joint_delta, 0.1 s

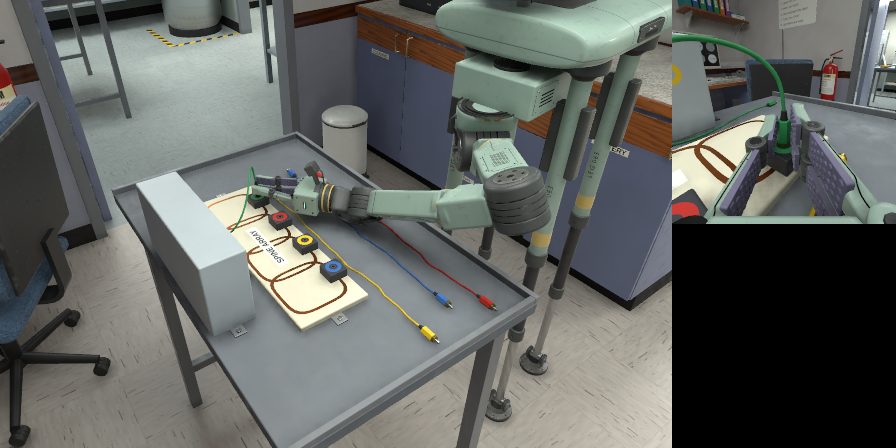R joints -48 105 110 141 39 -40 49, 639 -299 899, 51 -86 1, -86 -51 -1, 13. Torso joints 544. Base. Camera 1191 580 1531, -54 -61 -59, -74 67 -2

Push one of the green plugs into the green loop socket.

R495506492503488506497487 T499 B500500500
